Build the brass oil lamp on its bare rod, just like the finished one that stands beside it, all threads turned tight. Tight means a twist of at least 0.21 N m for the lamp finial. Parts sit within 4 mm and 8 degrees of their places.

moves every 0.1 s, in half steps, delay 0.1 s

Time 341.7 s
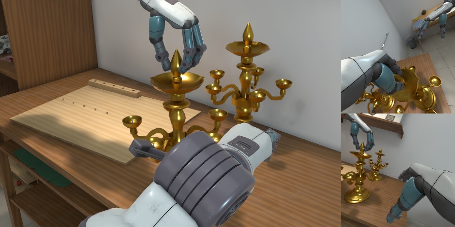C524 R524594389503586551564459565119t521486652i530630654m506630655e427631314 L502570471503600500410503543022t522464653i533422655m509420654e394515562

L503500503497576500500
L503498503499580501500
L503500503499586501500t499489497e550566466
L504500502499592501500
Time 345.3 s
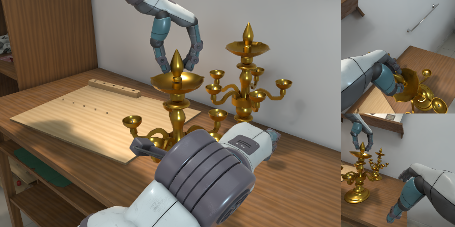C524 R524594390503586551564460565119t521486652i530630654m506630655e427631314 L502570472502600499413501451032t521469653i534417655m509416655e404510549

L501500499504402502500i500506500m500505500e555470398
L503502500504422502500t500500499i500502500m500501500e535456409
L500498500503456500500t500494499i499502499m500502499e511448437
L497498500503502500500t501490498i499503498m500503498
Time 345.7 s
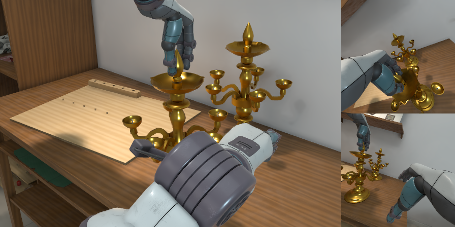C524 R524594389503586551564459565119t521486652i530630654m506630655e427631314 L502570471501600501462502407027t521469653i534423655m509420655e415504530

L497496500503546500500t501488498i499504498m500505498e474486533
L497498503500578500500i499505498e456496570
L497496503500598500500i499506499m499506498
L497496503499610499500e437528608
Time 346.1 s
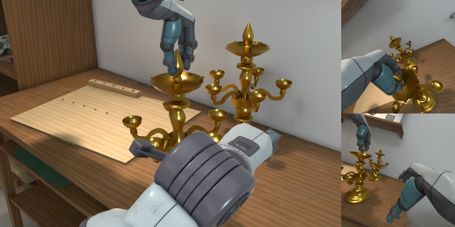C524 R524594389503586551564459565119t521486652i530630654m506630655e427631314 L502570471501600503443503418023t522465653i533423654m509420654e411500533

L497496503499614499500t499490498
L496496504497610500500m500505498e440548596
L497498506497604500500e441512568
L498496504499594499500e452504548
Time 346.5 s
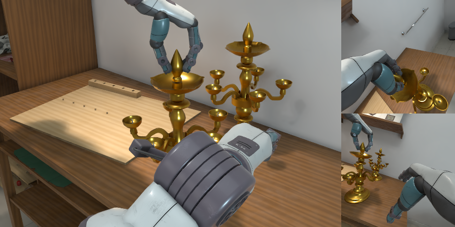C524 R524594389503586551564459565119t521486652i530630654m506630655e426631314 L502570471502600502402502479022t523464653i533423655m508421654e399507552

L500496503497584497500
L501498504497578500500
L501498507496576501500e504572530
L503498506497574500500
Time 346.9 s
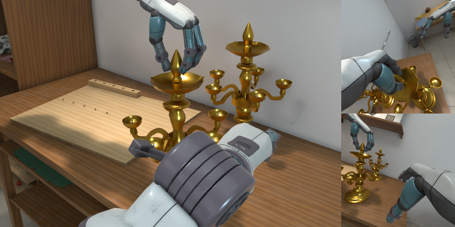C524 R524594389503586551564459565119t521486652i530630654m506630655e427631314 L502570471502600500408502538022t522464653i533423655m509421654e393513561

L503498506497574500500t498491498
L503498506499580501500
L504498504499584501500e550572471
L506498503500590500500
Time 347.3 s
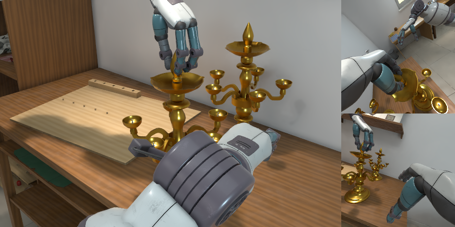C524 R524594389503586551564459565119t521486652i530630654m506630655e427631314 L502570471502600498440502580022t523464653i533422655m509420654e398528562

L506498503501596501500
L506498503501602501500e578532414
L506498500501604501500
L506498500501600501500e572498395
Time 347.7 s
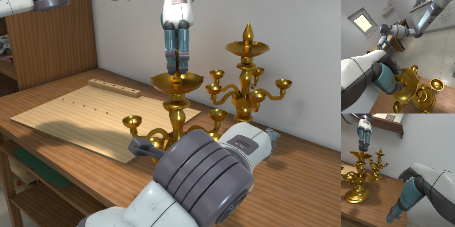C524 R524594389503586551564459565119t521486652i530630654m506630655e427631314 L502570471501600497501503600022t523464653i533422655m509420654e411539551

L506498500501582501500t496492498
L504498499503558503500
L503498500503530503500
hold
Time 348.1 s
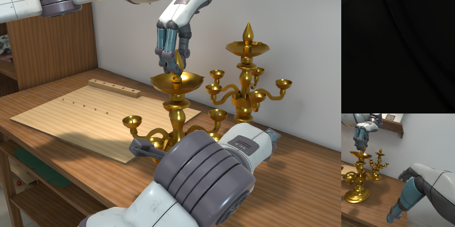C524 R524594389503586551564459565119t521486652i530630654m506630655e427631314 L502570471499600497555503584022t522464653i533422655m509420654e422539534

hold
hold
L504498499501478499500i499506498m500505498
L503498500501454499500t499496499i500502499m500502499e471498550
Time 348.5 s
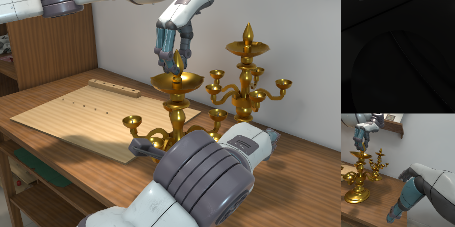C524 R524594389503586551564459565119t521486652i530630654m506630655e427631314 L502570472498600498558503581022t521464653i533422655m509420655e423539532

L501498501500426500500t500500499i500499500m500499500
L501498501499408499500t500501500e436494595
L501498501497398500500t500501500i499499500
L500496500497396497500t500501500m500499500e420470593
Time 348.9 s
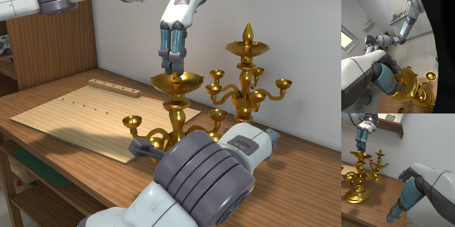C524 R524594389503586551564459565119t521486652i530630654m506630655e426631314 L502570471499600499518501598025t521465653i534420655m509419655e415539545

L499498499497400497500t500502500i499499500m500498500
L497498500497406497500t500506500i500495499m500494500e432444559
L497498500496412498500i500493499m500496500
L499498499497418497500t500503500m500497500e449418524
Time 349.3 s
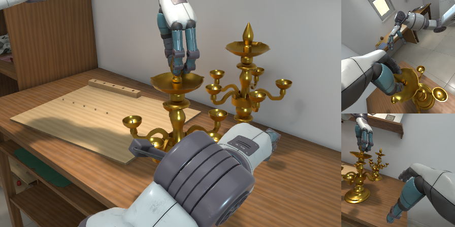C524 R524594389503586551564459565119t521486652i530630654m506630655e427631314 L502570471500600499452501588030t521468653i533418655m509417655e401531560

L499498499497424497500i500498500
L499498496499426499500
L499502499499424499500i500501500e485418478
L500500497501424499500i500501500e496434473
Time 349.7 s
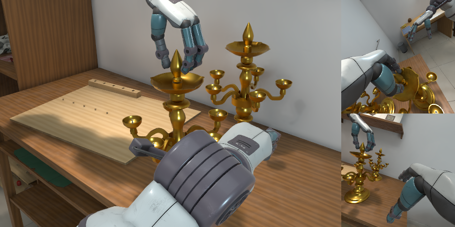C524 R524594389503586551564459565119t521486652i530630654m506630655e426631315 L502570472501600499413502550037t521471653i533413654m509414655e394515562

L499498499501424499500e518482475
L500500497501414499500e540526475
L503500500501402499500m500501500e556520455
L503500497501392499500t501496500i500503500m500505500
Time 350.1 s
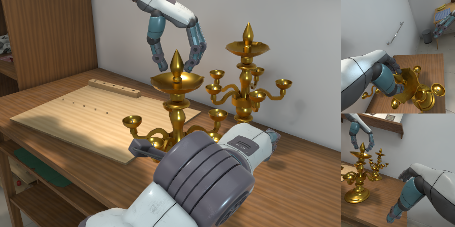C524 R524594389503586551564459565119t521486652i530630654m506630655e427631314 L502570471502600500400502498037t521471653i533414654m509414655e396510557

L503498494501388499500i500504500e564462405
L502498493503388500500t500496500i500504500m500505500
L502498496503392500500t500496500i500504500m500505500e566474390
L503502500504408502500i500504500m500505500
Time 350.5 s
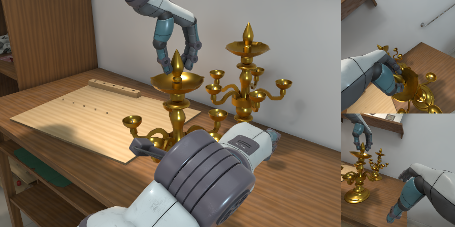C524 R524594389503586551564459565119t521486652i530630654m506630655e427631314 L502569471502600500428501431029t521467653i533417654m509419655e408506542

L503500500504430502500t500497500i500504500m500501499e534470417
L500498500503470500500t500501500i500504500m500500499e510462452
L499496499503514500500i500504500
L496498501501556501500i500502500
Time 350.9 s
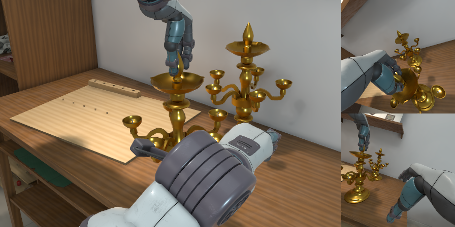C524 R524594389503586551564459565119t521486652i530630654m506630655e427631314 L502570471501600502468502405026t521467653i533422655m509420655e415501527

L497500503500584500500t501495499m500503499
L497500503499602499500t501490498i499504498m500505498
L499500501499612499500t501487497i499506498m500506498
L499498501499612499500e438554606
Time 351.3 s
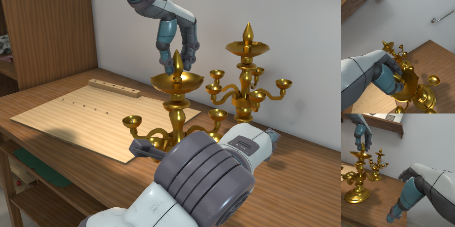C524 R524594389503586551564459565119t521486652i530630654m506630655e426631314 L502570471501600502426502433024t522465653i534422655m509421654e408503540

L498498504499610499500e440542588
L500498503497602500500e442510564
L500496503497590500500e458512546
L500496503496580498500
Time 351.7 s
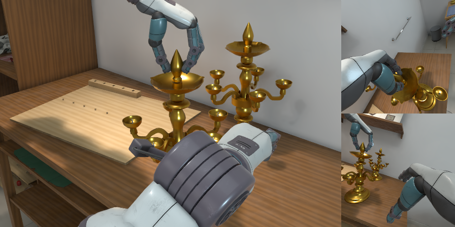C524 R524594389503586551564459565119t521486652i530630654m506630655e427631314 L502570471502600502400502502023t522464653i534422655m509421654e397510557

L501498504496576498500e494564534
L503498503497576500500
L503498503499576501500
L503498503499578501500
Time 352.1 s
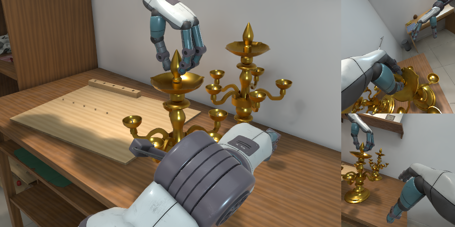C524 R524594389503586551564459565119t521486652i530630654m506630655e427631314 L502570471503600500416502554023t522464653i534422655m509421654e394519563

L503498503499582501500t498490497e540572481
L503498503499586501500
L504498502500592503500
L504498502500600503500e578540422
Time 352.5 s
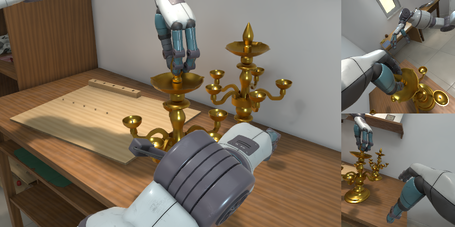C524 R524594389503586551564459565119t521486652i530630654m506630655e427631314 L502570471502600498457503590023t522464653i534421655m509421654e401534560

L504498499500604503500
L504498499501604501500e581504394
L503498500503592503500
L503498500503574503500
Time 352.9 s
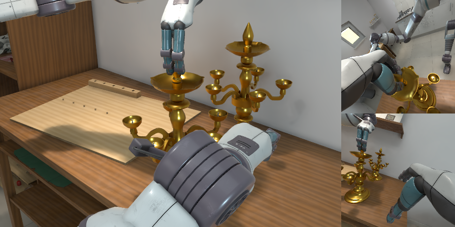C524 R524594389503586551564460565119t521486652i530630654m506630655e427631314 L502570471500600496526503597023t522464652i534421655m509420654e416541544

L501498499503546503500
hold
hold
hold
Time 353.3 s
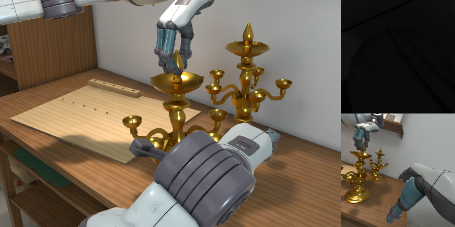C524 R524594389503586551564459565119t521486652i530630654m506630655e427631314 L502570471499600497558503581023t522464652i534421655m509421654e423540532

hold
L501498499501480501500t499493499i499504499m500504499e488492520
L501496501500456500500t500498500i500501500m500501500
L500496503501428499500t500500499i500499500m500499500
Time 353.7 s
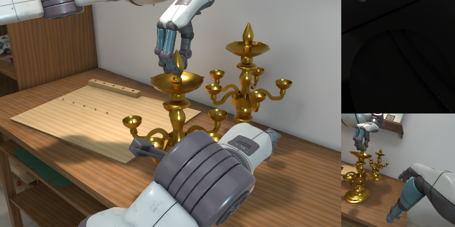C524 R524594389503586551564459565119t521486652i530630654m506630655e427631314 L502570471498600498555503584023t522464653i534421655m509421654e423540533

L500498503500408500500t500501500e434500596
L499498501499396499500i500499500m500499500
L497498500497394497500t500501500e417472596
L497498500497400497500t500503500i499497500m500497500
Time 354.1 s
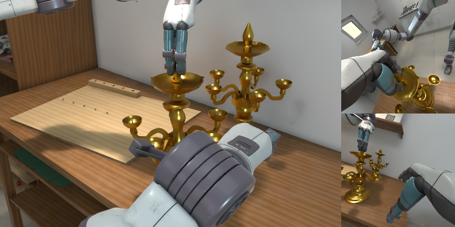C524 R524594389503586551564459565119t521486652i530630654m506630655e427631314 L502570472499600499500501600026t522466653i534419655m509419655e412539550

L499496499496408498500t500504500i499496500m500496500e435446557
L499500499496414498500t500503500i499496499
L499500499497418497500t500501500m500498500
L497500497497422497500i500498500m500499500e462416512
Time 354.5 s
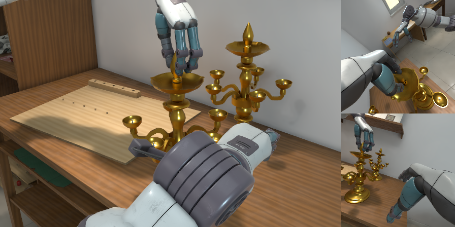C524 R524594389503586551564459565119t521486652i530630654m506630655e427631314 L502570472501600499439501580033t521469653i533415655m509415655e399528561

L497498497499424499500t500501500
L497498497499424499500
L499498496500424500500e502448476
L500500497501422499500i500501500e523492475
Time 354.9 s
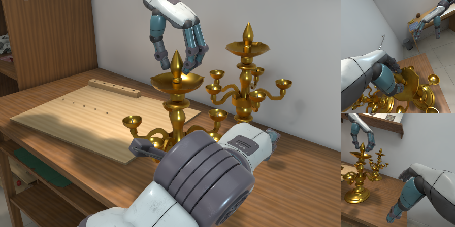C524 R524594389503586551564459565119t521486652i530630654m506630655e427631314 L502570472502600499407502538035t521469653i533413655m509414655e393512561

L503500497501410499500t500501501e544528471
L501502499501396499500t500500501i500503500m500502500e558516450
L502498496501388499500t500496501i500506500m500505500
L502500496503384500500t500495500i500506500m500505500e569464401
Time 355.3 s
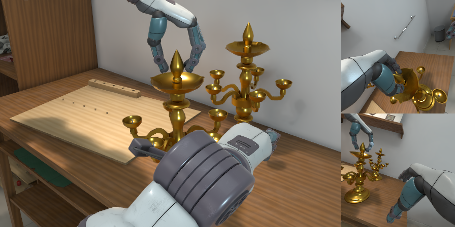C524 R524594389503586551564459565119t521486652i530630654m506630655e427631314 L502570471502600499402502478036t521470653i533414655m509415655e400514555

L503498494503388500500t500494500i500507500m500506500
L502500496503394500500t500494500i500507500m500506500e560462390
L501502499504412502500t500500499i500507500m500501500e543456401
L500498500504436502500t501496499i500503499m499503499e523446417
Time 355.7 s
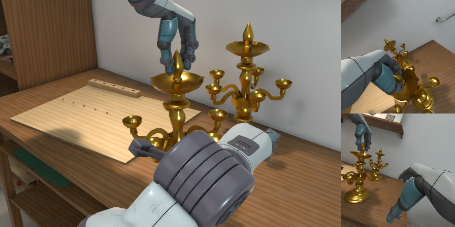C524 R524594389503586551564459565119t521486652i530630654m506630655e427631314 L502570471502600500445501417024t521466654i534422655m509420655e413508537

L500500500503480500500t502491497i499503498m499504497e501450455
L497498500503522500500t502488497i499503498m499506497
L496498501501562501500t502491498i499503499m500504498
L497498503500588500500t500493499
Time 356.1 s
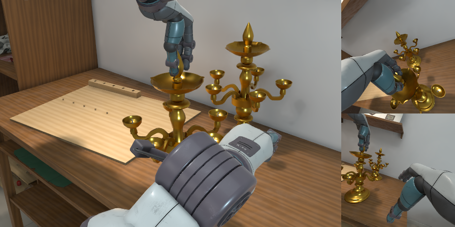C524 R524594389503586551564459565119t521486652i530630654m506630655e427631314 L502570471501600503461503408023t522464653i534423655m509420655e414499528

L497496503499606499500t499492498i499505498m500505498
L497498503499612499500t499490498m500506498
L497498503499612499500t499489497i499506498e438554606
L498498504497608500500e437530585
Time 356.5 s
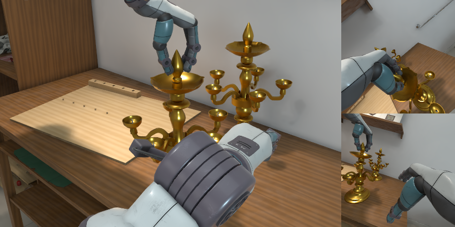C524 R524594389503586551564459565119t521486652i530630654m506630655e427631314 L502570471502600502412502452022t523464653i534423654m509421654e404504546

L498496504497600500500e445506558
L501496504497588500500e462518544
L501496504496580498500
L501496504496576498500
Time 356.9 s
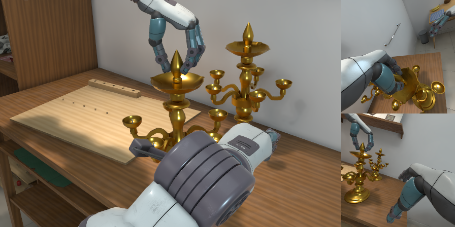C524 R524594389503586551564459565119t521486652i530630654m506630655e427631314 L502570471502600501402502519022t523464653i534422654m509421655e394508558

L501496504497576500500e509576521
L501496504499574501500
L503496503499576501500
L504498504499582501500t497490497e544578480
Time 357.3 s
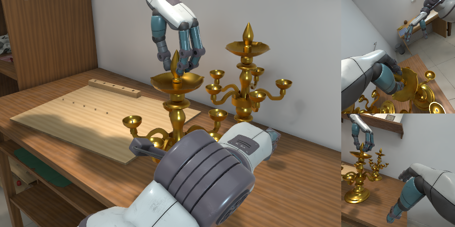C524 R524594389503586551564459565119t521486652i530630654m506630655e427631314 L502570471502600499425502566022t523464653i534422655m509421655e396522563

L504496504499586501500
L504496502499592501500e563552445
L504496502500600500500
L506496500501604501500e578520406
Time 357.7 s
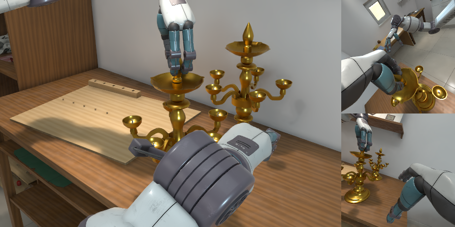C524 R524594389503586551564459565119t521486652i530630654m506630655e427631314 L502570471501600498474502597022t522464653i534422655m509421655e405536557

L506498500501604501500
L504496499503590503500e569492398
L504498499503572503500
L504496499503544503500
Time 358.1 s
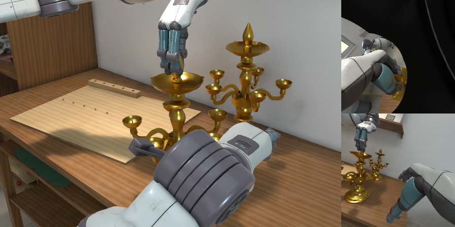C524 R524594389503586551564459565119t521486652i530630654m506630655e427631314 L502570472500600497541503591022t522464653i534422655m509420655e419540539

hold
hold
hold
L501496499500500500500
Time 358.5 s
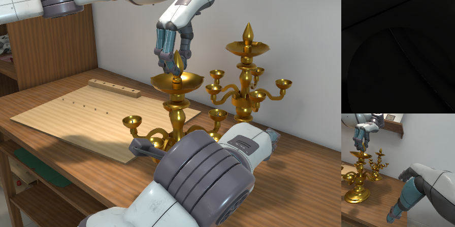C524 R524594389503586551564459565119t521486652i530630654m506630655e427631314 L502570472498600498558503581022t522464653i534422655m509420655e423539532

Lt496490498
hold
L503496500500494500500t498494499i499504499m500504499
L503496500500476500500t500499500i500501500m500501500
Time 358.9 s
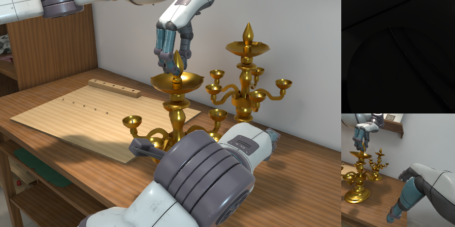C524 R524594389503586551564459565119t521486652i530630654m506630655e427631314 L502570472498600498558503581022t521464653i534422655m509420655e423539532

L503498500500452500500t501500500i500499500m500500499e469498552
L503498500500424500500t500501500m500500499
L501498501500404500500t500501499i500499499m500499499e430492598
L499498501499396499500t500501499m500499500
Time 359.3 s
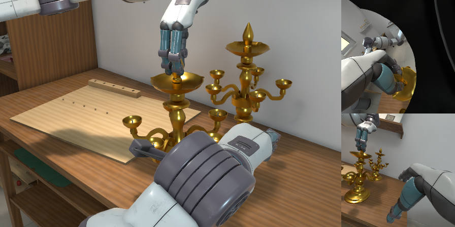C524 R524594389503586551564459565119t521486652i530630654m506630655e427631314 L502570471499600499523501597025t522466653i534420655m509420654e418539541

L496496501497396497500t500504499i499497499m500496500e417468593
L497498500496402498500t500505500i499494500m500495500
L497498500496408498500i499493500
L497500497496414498500e444430537
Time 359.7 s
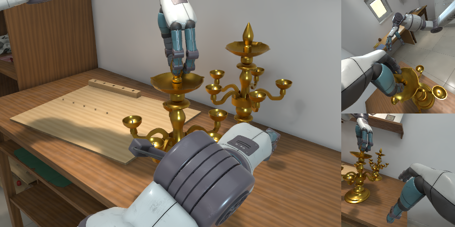C524 R524594389503586551564459565119t521486652i530630654m506630655e427631314 L502570472500600499456501590034t522469653i534415654m509415654e403533558

L497500497497420497500i500499500
L499498499497424497500t499500500i500501500
L499498499499424499500i500502500
L499498499499424499500e486418477
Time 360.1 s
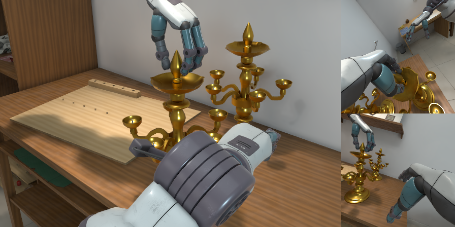C524 R524594389503586551564459565119t521486652i530630654m506630655e427631314 L502570471501600499415502553037t522471653i534413654m509414654e395519562

L500500497501424499500e502444473
L500500497501422499500e523492475
L502500496501412499500e549534470
L501502499500400500500m500501500
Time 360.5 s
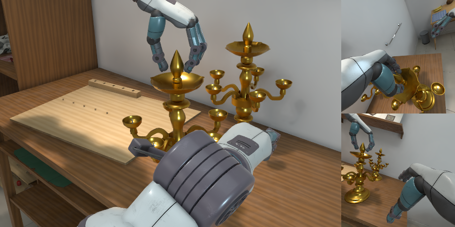C524 R524594389503586551564459565119t521486652i530630654m506630655e427631314 L502570471502600500400502503036t521471653i533414654m509414654e395509558

L503502497501392499500t500497500i500504500m500504500
L503498497503386500500m500505500
L500500494503388500500t500497500i500504500m500505500e569470393
L502498496503394500500t500497500i500504500m500505500
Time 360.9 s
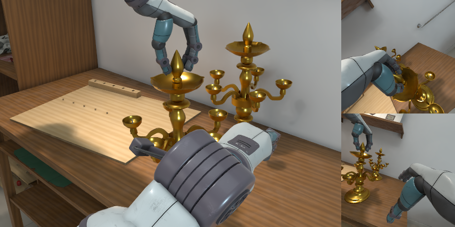C524 R524594389503586551564460565119t521486652i530630654m506630655e427631314 L502570471502600500425501434030t521468653i533417654m509418654e406509546

L503498500504412502500i500504500m500505500e543462403
L501500501504436502500t500497501i500504501m500500499e530462419
L500496500503480500500t500500501i500504500
L499500499503522500500t501501500i500505500m500498500
